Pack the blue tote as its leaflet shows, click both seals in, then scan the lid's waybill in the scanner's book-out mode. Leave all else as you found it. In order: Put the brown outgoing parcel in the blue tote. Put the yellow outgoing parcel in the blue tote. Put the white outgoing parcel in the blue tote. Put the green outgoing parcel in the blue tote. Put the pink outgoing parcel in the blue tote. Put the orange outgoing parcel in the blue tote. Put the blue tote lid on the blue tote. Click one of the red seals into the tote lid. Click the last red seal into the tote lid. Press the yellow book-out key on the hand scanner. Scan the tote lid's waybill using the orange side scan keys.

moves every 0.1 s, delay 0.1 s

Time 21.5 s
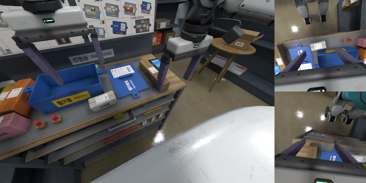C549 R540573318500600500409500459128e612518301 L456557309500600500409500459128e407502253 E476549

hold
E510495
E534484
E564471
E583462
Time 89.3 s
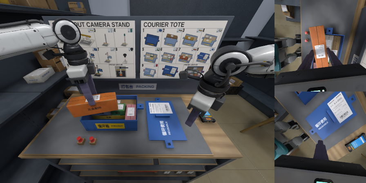C538 R556592304500600501573500568000e618510263 L453580328500600500485500599059e395522281 E500538

L517505494500513499500
L512509496500508500500
L506506498500504500500
hold
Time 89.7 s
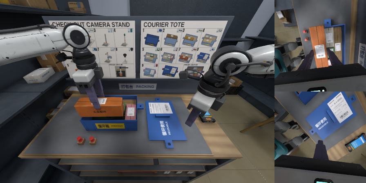C538 R556592304500600501573500568000e618510263 L458583326500600500500500600059e397524283 E500538

hold
L500507500500500500500
L500517500
L500521500e498506501
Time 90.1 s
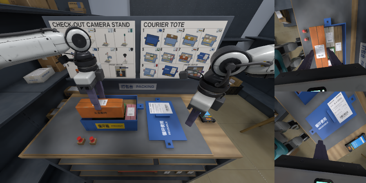C538 R556592304500600501573500568000e618510263 L458587326500600500500500600059e397525283 E500538

L500520500e499505501
L500519500e499507501
L499519500e499507501
L500518500
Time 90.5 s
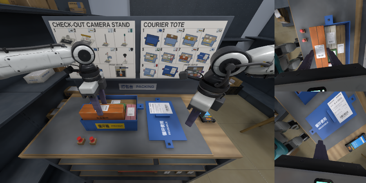C538 R556593304500600501573500568000e618510263 L458596326500600500500500600059e396528284 E500538

L500516500
L500515499
L500513499500501500514
L500507500
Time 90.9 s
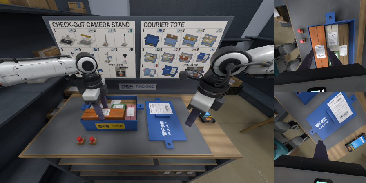C538 R556593304500600501573500568000e618510263 L458604326500600500500500600059e396532284 E500538

L500501500500500500500
hold
hold
hold
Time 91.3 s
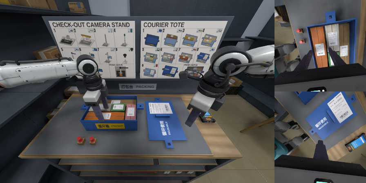C538 R556593304500600501573500568000e618510263 L458604326500600500500500600073e396532285 E500538

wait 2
R509500500499504500500 L510491501
R520500500499509500500 L523484503500500499471
R530500500500513500500e521518483 L539488506500500497500
R535501500500516500500e524525480 L550496508500500496500
